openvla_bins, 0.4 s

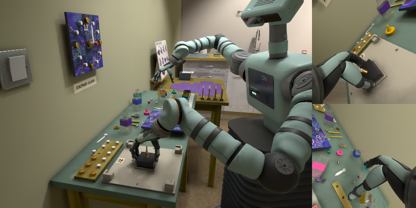R 48 -129 1212, 1 94 34, -100 4 -7, 81, tips 13 -10 103, 18 89 104, 3 90 105. L -31 177 701, 1 94 33, 97 7 -23, 51, tips 12 -7 105, 18 -70 105, 3 -70 105. Base. Camera 430, -1 -94 -34

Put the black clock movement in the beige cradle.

128 128 128 128 128 128 255 128 128 128 128 128 128 128 128 128 127 130 129 128 128 128 113 128 128 128 128 128 128 128 128 128 128 128 128
